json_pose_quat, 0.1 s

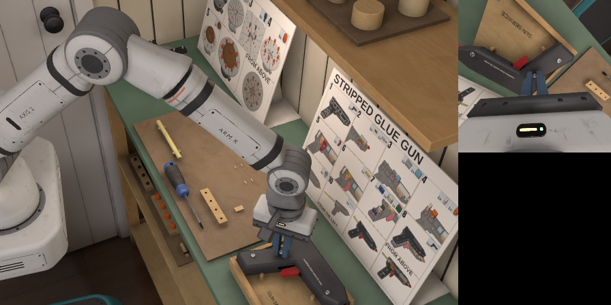R 586 -272 75, 0 0 -100, -78 62 0, 8. Base. Camera 290 -936 1035, 20 69 -69, 96 -27 0
{"arm": {"position": [0.586, -0.272, 0.075], "rotation": [0.000, -0.436, 0.900, -0.001], "gripper": 0.008}, "base": [0.000, 0.000, 0.000]}

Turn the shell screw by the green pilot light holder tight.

{"arm": {"position": [0.586, -0.272, 0.076], "rotation": [0.000, -0.188, 0.982, -0.001], "gripper": 0.000}}
